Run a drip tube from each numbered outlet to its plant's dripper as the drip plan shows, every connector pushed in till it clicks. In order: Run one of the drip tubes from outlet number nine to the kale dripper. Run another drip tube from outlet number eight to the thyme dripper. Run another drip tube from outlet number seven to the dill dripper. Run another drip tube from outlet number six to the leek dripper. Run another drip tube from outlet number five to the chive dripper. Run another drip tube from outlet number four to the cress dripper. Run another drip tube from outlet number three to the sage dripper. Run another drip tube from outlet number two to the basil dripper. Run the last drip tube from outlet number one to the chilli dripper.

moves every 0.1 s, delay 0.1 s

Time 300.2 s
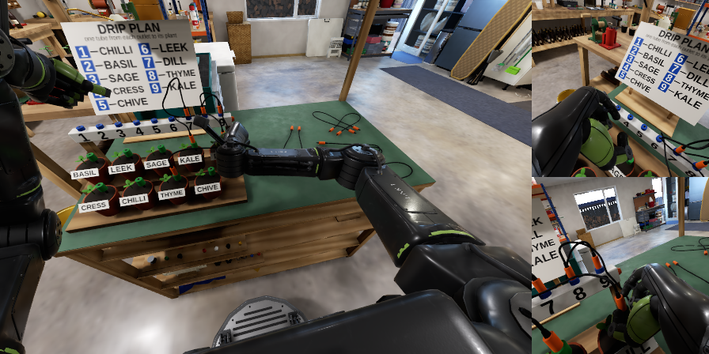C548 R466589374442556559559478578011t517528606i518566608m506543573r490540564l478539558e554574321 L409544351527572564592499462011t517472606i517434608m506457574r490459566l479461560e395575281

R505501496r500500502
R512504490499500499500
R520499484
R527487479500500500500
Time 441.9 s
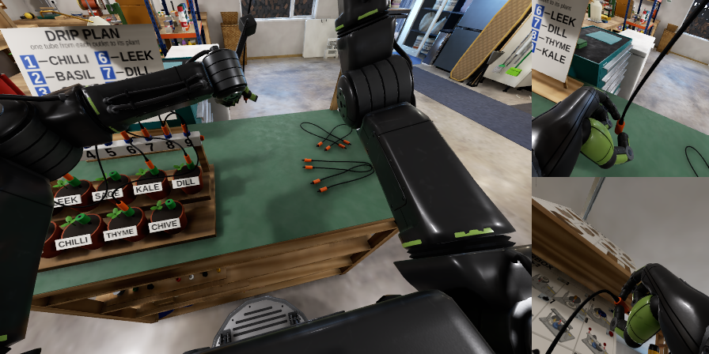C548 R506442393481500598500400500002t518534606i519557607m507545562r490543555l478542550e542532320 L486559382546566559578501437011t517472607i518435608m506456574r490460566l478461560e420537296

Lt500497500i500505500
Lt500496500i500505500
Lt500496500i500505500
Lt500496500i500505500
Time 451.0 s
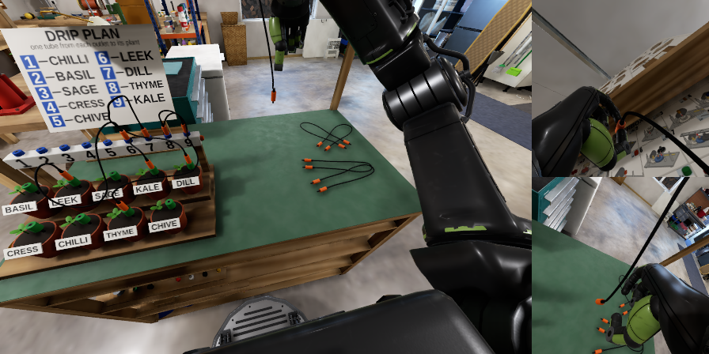C548 R509536366500600500508500600020t517522607i517570607m507543569r490542560l478540555e564533320 L468441386480500598500600500002t517466606i519443608m507455562r490457556l478458551e439500281

Rr500500502l500500502
Rm500500502r500500502
Rl500500502
R508498493501500501500r500499501
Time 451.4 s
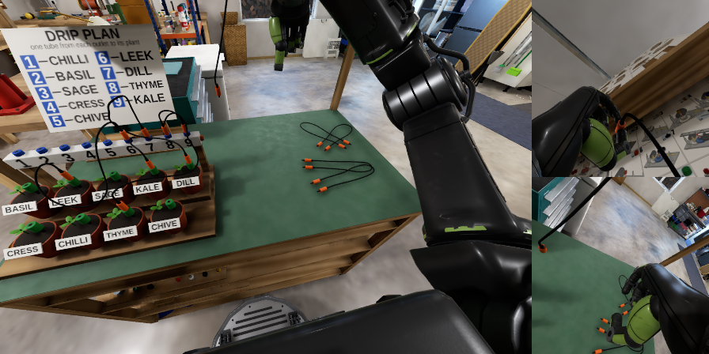C548 R509536366500600500508500600020t517522607i517571607m507543574r490542564l478540557e564533320 L468441386480500598500600500002t517466606i519443608m507455562r490457556l478458551e439500281

R523497485501501503500r500499501e528501495
R524501484502504508500l501500501e537502492
R511508490504506513500r500499501e532507493
R497514496504507515500e522512496
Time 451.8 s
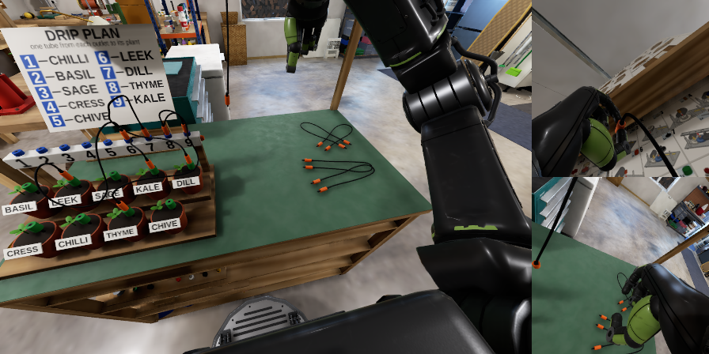C548 R516536361493600502511498599020t517522607i517571607m507544574r490541565l478540559e574534318 L468441386480500598500600500002t517466606i519443608m507455562r490457556l478458551e440500281

R491517499504508515500r500499501l500499501e518511496
R490518500504508515500e517512496
R491517499504508515500
R492517499504508516500
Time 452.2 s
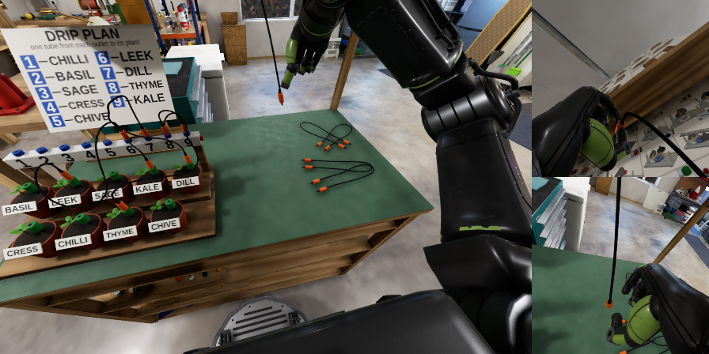C548 R512543361472595511523495597020t517522607i517571607m507544574r490540566l478539560e583539316 L468441386480500598500600500002t517466606i519443608m507455562r490457556l478458551e439501281

R492517499504508516500
R492517499504508516500
R491517498504508516500
R490517498504508515500
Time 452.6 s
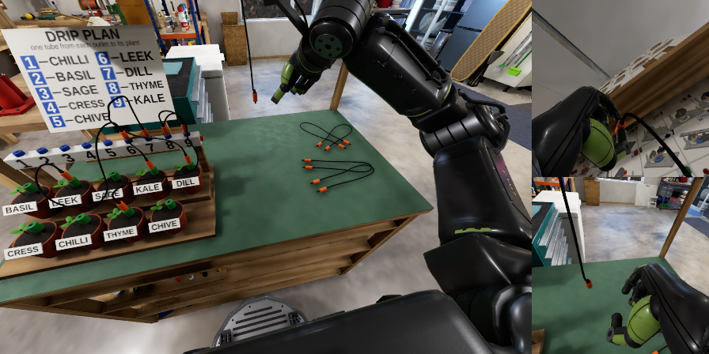C548 R508551362452585522536496593020t517522607i517571607m507544574r490540566l478539560e587549316 L468441386480500598500600500002t517466606i519443608m507455562r490457556l478458551e439500281

R490518499505508515500
R493514499504506512500
hold
hold
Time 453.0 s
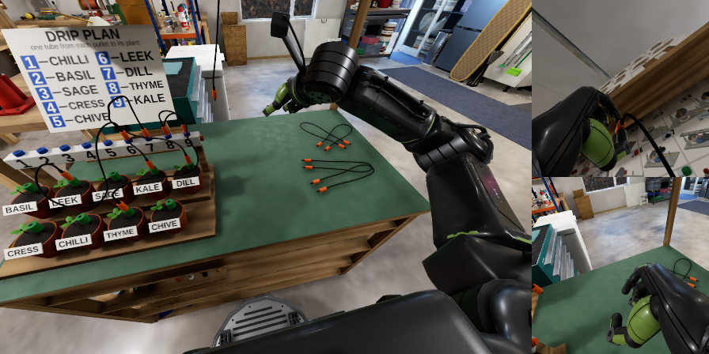C548 R504559362438571533547499588020t517522607i517571607m507544574r490540566l478539560e589558315 L468441386480500598500600500002t517466606i519443608m507455562r490457556l478458551e439500281

R499499498500500500500
hold
hold
R499498499
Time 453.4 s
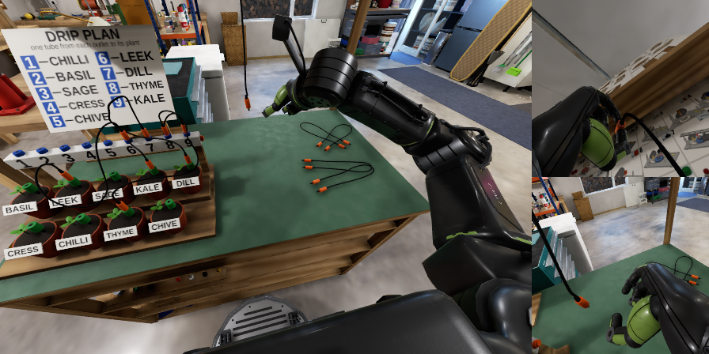C548 R504559362438571534547500588020t517522607i517571607m507544574r490540566l478539560e590559314 L468441386480500598500600500002t517466606i519443608m507455562r490457556l478458551e439500281

hold
hold
hold
hold
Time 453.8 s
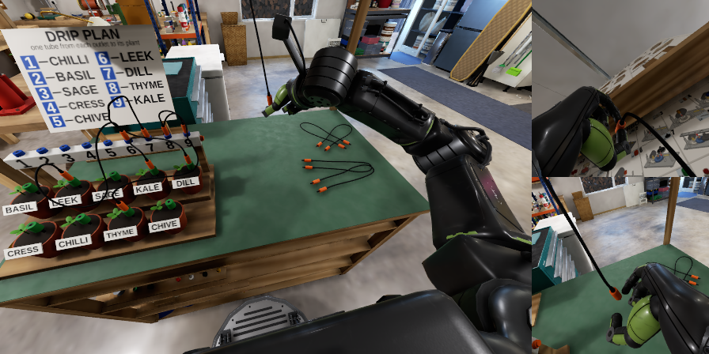C548 R504559362438571534547500588020t517522607i517571607m507544574r490540566l478539560e589558314 L468441386480500598500600500002t517466606i519443608m507455562r490457556l478458551e439501281

hold
hold
hold
hold
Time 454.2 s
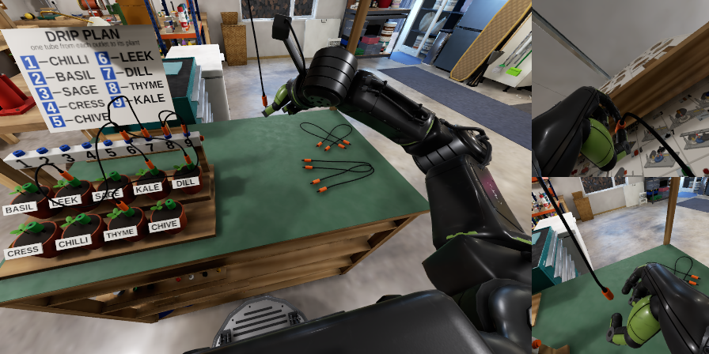C548 R504559362438571534547500588020t517522607i517571607m507544574r490540566l478539560e589558314 L468441386480500598500600500002t517466606i519443608m507455562r490457556l478458551e439501281

hold
Lt501494497
hold
hold
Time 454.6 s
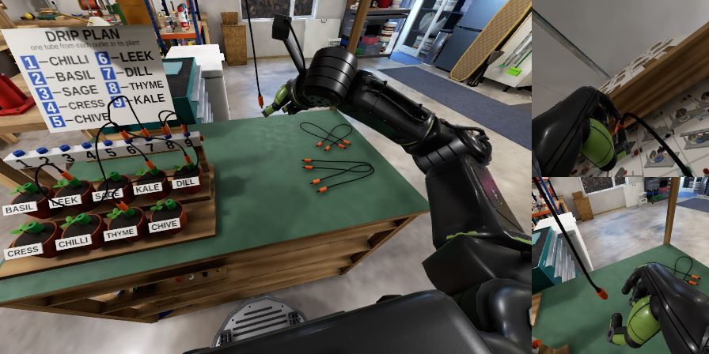C548 R504559362438571534547500588020t517522607i517571607m507544574r490540566l478539560e589558315 L468441386480500598500600500002t518466606i519443608m507455562r490457556l478458551e439501281

hold
hold
hold
hold
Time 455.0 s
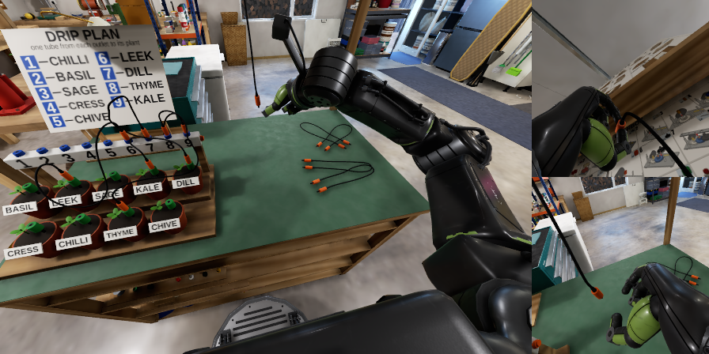C548 R504559362438571534547500588020t517522607i517571607m507544574r490540566l478539560e589558315 L468441386480500598500600500002t518466606i519443608m507455562r490457556l478458551e439501281

hold
hold
hold
hold
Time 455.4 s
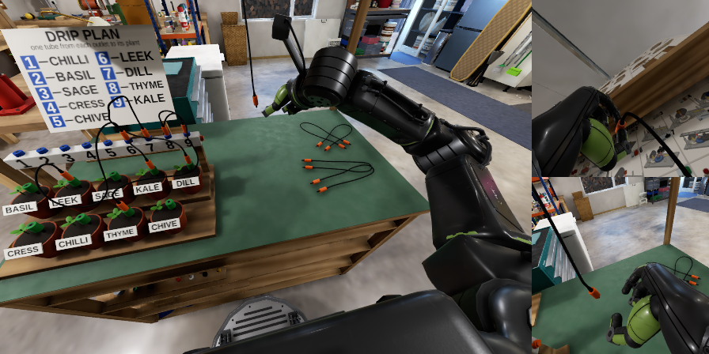C548 R504559362438571534547500588020t517522607i517571607m507544574r490540566l478539560e589558314 L468441386480500598500600500002t518466606i519443608m507455562r490457556l478458551e439501281

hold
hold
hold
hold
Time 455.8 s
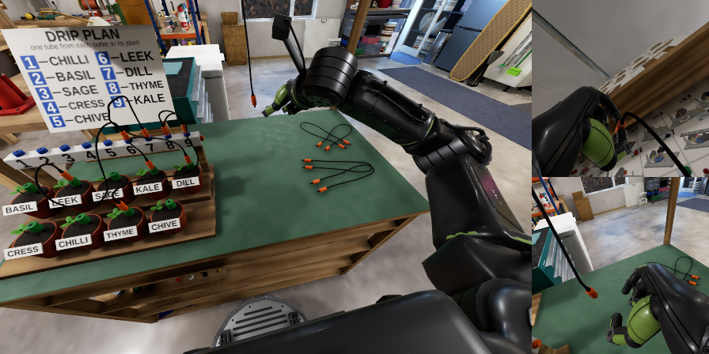C548 R504559362438571534547500588020t517522607i517571607m507544574r490540566l478539560e589558314 L468441386480500598500600500002t518466606i519443608m507455562r490457556l478458551e439501281

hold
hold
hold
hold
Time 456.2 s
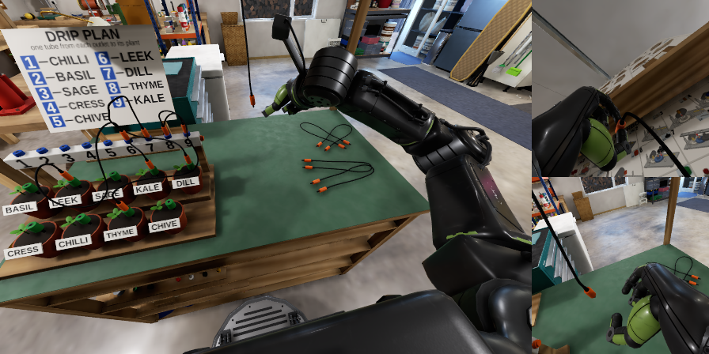C548 R504559362438571534547500588020t517522607i517571607m507544574r490540566l478539560e589558314 L468441386480500598500600500002t518466606i519443608m507455562r490457556l478458551e439501281

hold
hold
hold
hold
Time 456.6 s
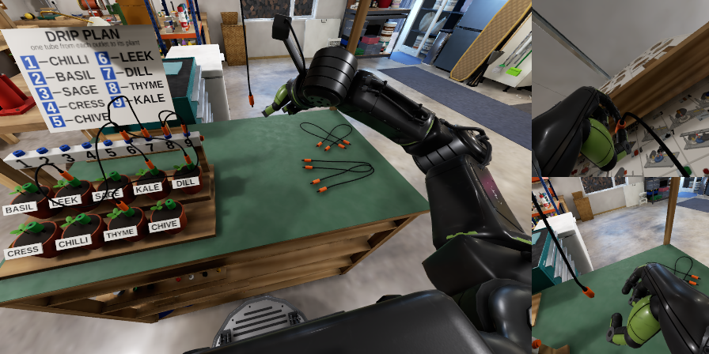C548 R504559362438571534547500588020t517522607i517571607m507544574r490540566l478539560e589558314 L468441386480500598500600500002t518466606i519443608m507455562r490457556l478458551e439501281

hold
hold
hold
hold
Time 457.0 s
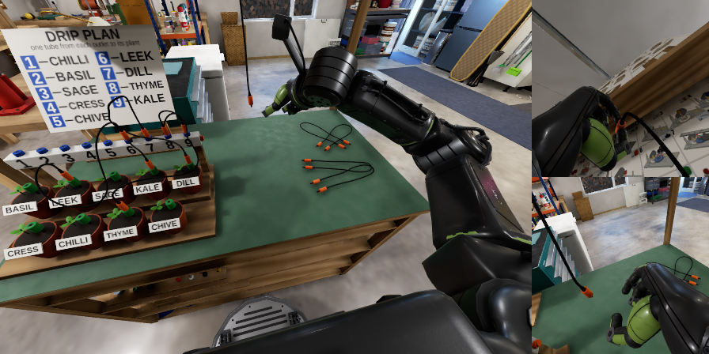C548 R504559362438571534547500588020t517522607i517571607m507544574r490540566l478539560e589558314 L468441386480500598500600500002t518466606i519443608m507455562r490457556l478458551e439501281

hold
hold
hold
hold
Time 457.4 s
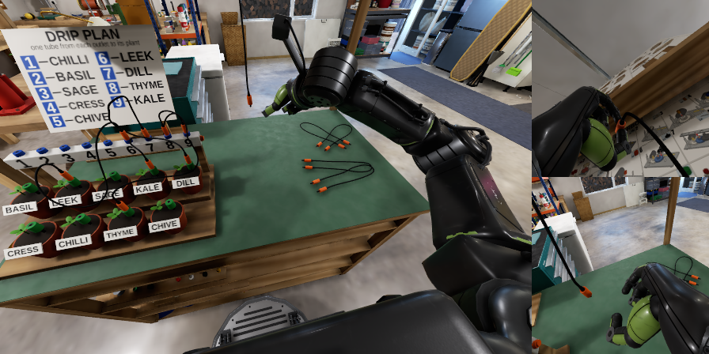C548 R504559362438571534547500588020t517522607i517571607m507544574r490540566l478539560e589558314 L468441386480500598500600500002t518466606i519443608m507455562r490457556l478458551e439501281

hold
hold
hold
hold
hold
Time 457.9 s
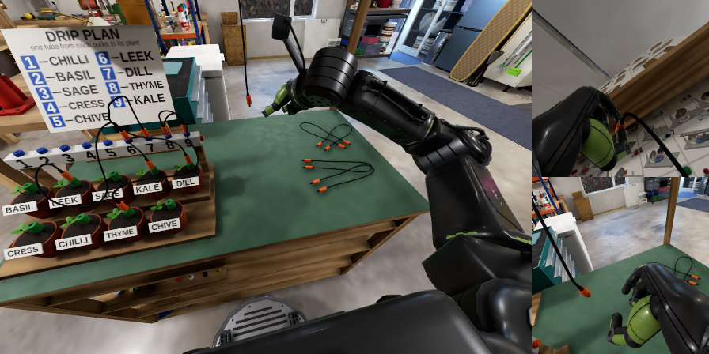C548 R504559362438571534547500588020t517522607i517571607m507544574r490540566l478539560e589558314 L468441386480500598500600500002t518466606i519443608m507455562r490457556l478458551e439501281

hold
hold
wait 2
R490500506506500499500
R481501513512500498500
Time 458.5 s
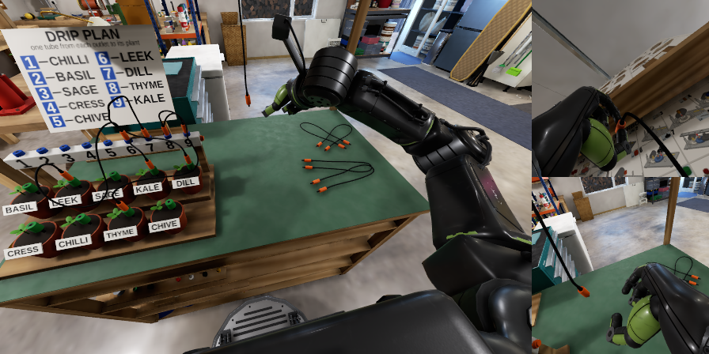C548 R504558363438570534547499588020t517522607i517571607m507544574r490540566l478539560e589558315 L468441386480500598500600500002t518466606i519443608m507455562r490457556l478458551e439501281

R477502515515500497500
R479501514514499497500
R487500507509499499500e491501503
hold
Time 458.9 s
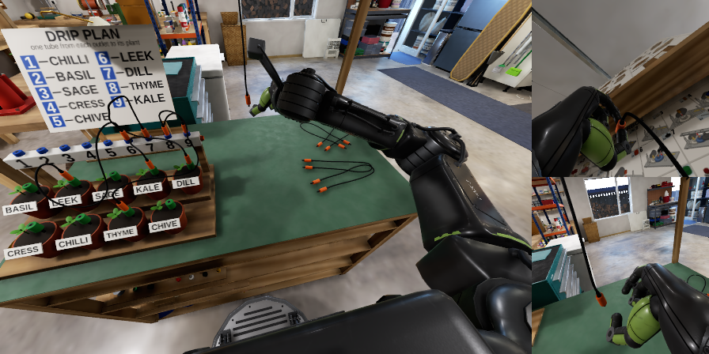C548 R495560370440565547546479586020t517522607i517571607m507544574r490540566l478539560e583561317 L468441386480500598500600500002t518466606i519443608m507455562r490457556l478458551e440500281

R500498498501500500500
hold
hold
hold
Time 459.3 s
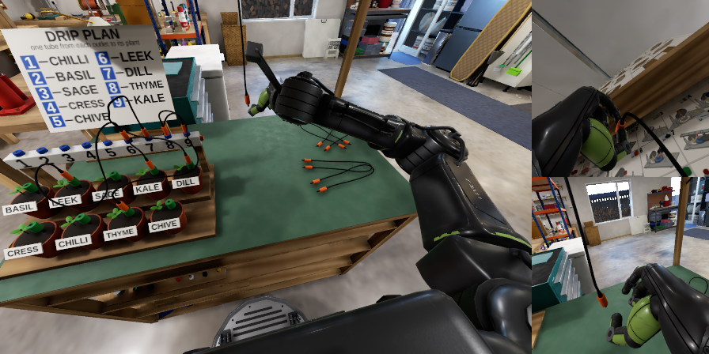C548 R495559370440564548546478586020t517522607i517571607m507544574r490540566l478539560e583560318 L468441386480500598500600500002t518466606i519443608m507455562r490457556l478458551e439500281

R489499505502500501500
R480500509504500502500
R480500508
R486498505
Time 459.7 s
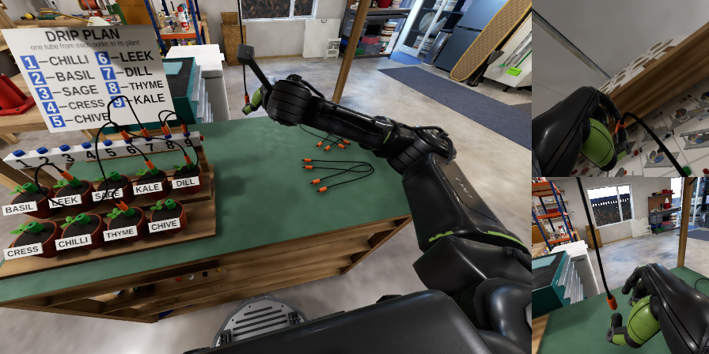C548 R490560373439562550546476586020t517522607i517571607m507544574r490540566l478539560e579561319 L468441386480500598500600500002t518466606i519443608m507455562r490457556l478458551e439500281

R493497502 Lt501494498i501509494
R498498499
hold
hold
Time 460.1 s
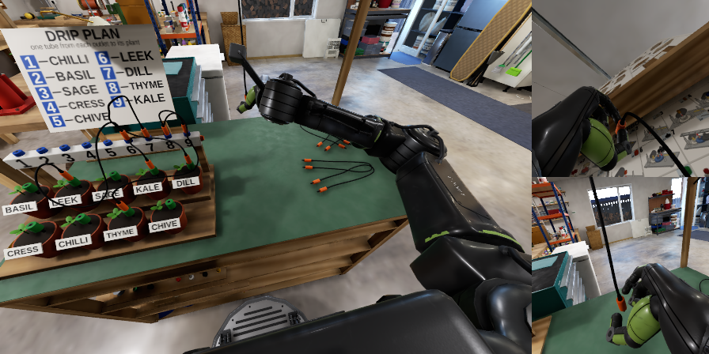C548 R487559374439562550546476585020t517522607i517571607m507544574r490540566l478539560e576562320 L468441386480500598500600500003t519467607i518443608m507455562r490457556l478458551e439500281

hold
hold
hold
hold
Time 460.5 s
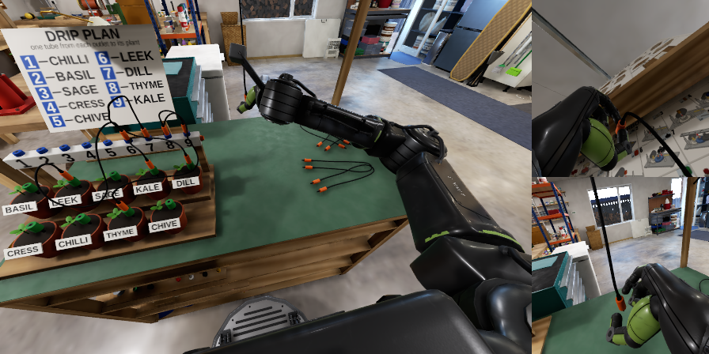C548 R487559374439562550546476585020t517522607i517571607m507544574r490540566l478539560e576562320 L468441386480500598500600500003t519467607i518443608m507455562r490457556l478458551e439500281

hold
R499499499t500505499i500495500
R499499500
Rt500504500i500495500
Rt500502500i500495500
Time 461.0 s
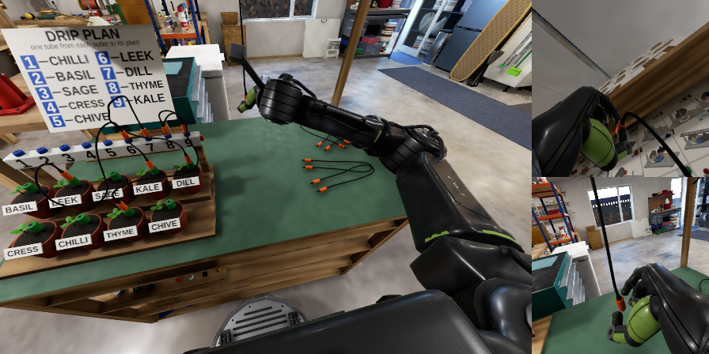C548 R487559375439562550546476585014t517526606i517567608m507544574r490540566l478539560e576562320 L468441386480500598500600500003t519467607i518443608m507455562r490457556l478458551e439500281

Ri500495500
Rt501502500i501495500
Rt501503500i501495500
Rt500504500i500495500
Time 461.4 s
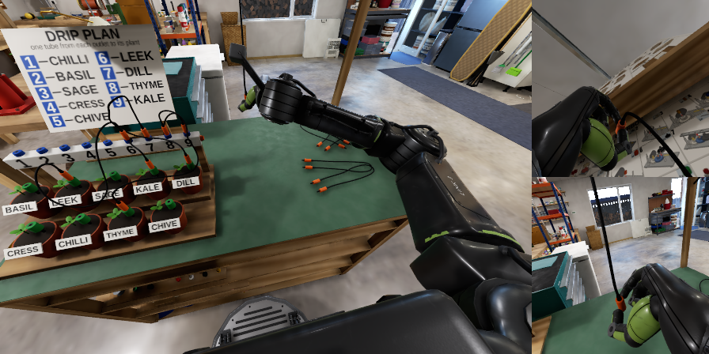C548 R487559375439562550546476585009t517528606i518562608m507544574r490540566l478539560e576562320 L468441386480500598500600500003t519467607i518443608m507455562r490457556l478458551e439500281

Rt500504500i501495500
Rt500504500i501495500
Rt500500499i500499499
Rt500502498i500497497m500500498r500500499l501501498
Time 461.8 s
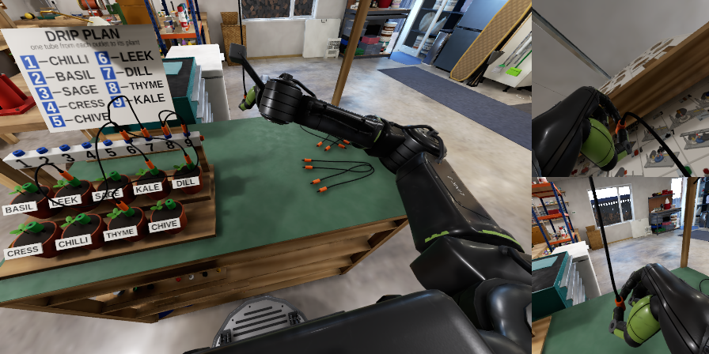C548 R487559375439562550546476585003t518532607i519557609m507544574r490540566l478539560e576562320 L468441386480500598500600500003t519467607i518443608m507455562r490457556l478458551e439500281

Rt501506497i501494496m500500497r500500497
Rt501507497m500500497l501500497
Rt501507497i502492496m500500497r500500497l501500497
Rt500507497m500500497r500500497
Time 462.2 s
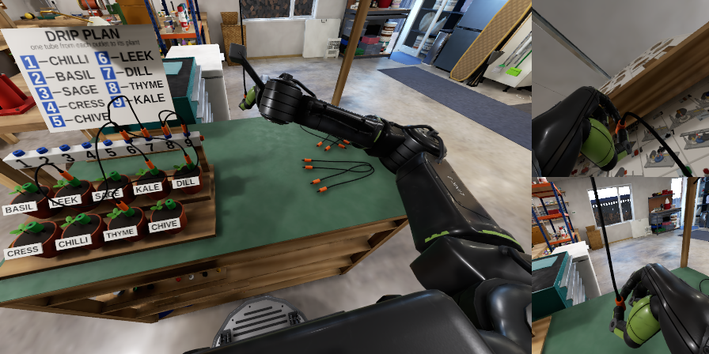C548 R487559375439562550546476585002t518533606i519557608m507544572r490540564l479539558e576562320 L468441386480500598500600500003t519467607i518443608m507455562r490457556l478458551e439500281

Ri501491496m500500497r500500497l500500498 B499500500
Rm500500497r500500497l500500498 B492503500
B479508501
Rm500500497r500501497l500501498 B465512501
